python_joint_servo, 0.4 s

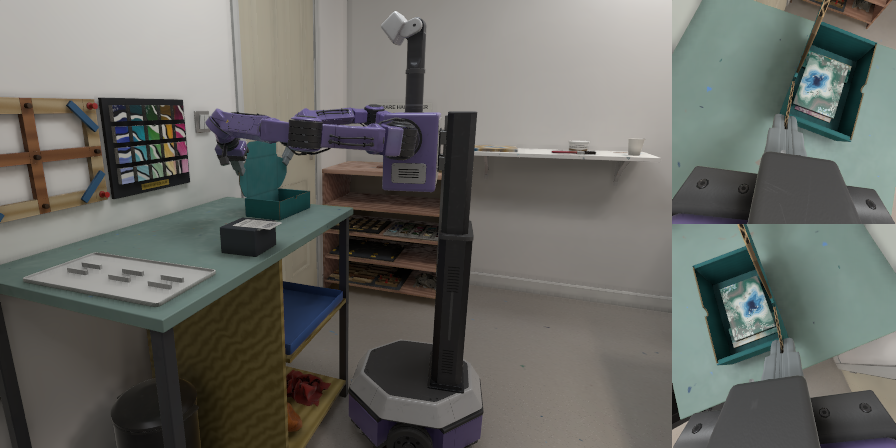R joints 110 51 73 98 -45 -60 -14, 575 -118 175, 25 57 -78, 93 -36 3, 2. L joints 97 43 87 68 -26 -89 -41, 626 174 175, 4 -62 -78, -100 -3 -3, 2. Torso joints 736. Base. Camera -76 1557 383, 24 -94 -26, -97 -25 0
right.servo_j([1.918, 0.887, 1.269, 1.716, -0.786, -1.050, -0.249])
right.gripper.move(0.002)
left.servo_j([1.690, 0.743, 1.518, 1.190, -0.449, -1.557, -0.712])
left.gripper.move(0.002)
torso.move(0.736)
base.move(0.000, 0.000, 0.000)

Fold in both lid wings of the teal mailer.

right.servo_j([2.225, 0.790, 0.991, 2.041, -1.461, -0.894, 1.019])
right.gripper.move(0.000)
left.servo_j([1.873, 0.988, 1.326, 1.770, -1.059, -1.011, 0.115])
left.gripper.move(0.000)
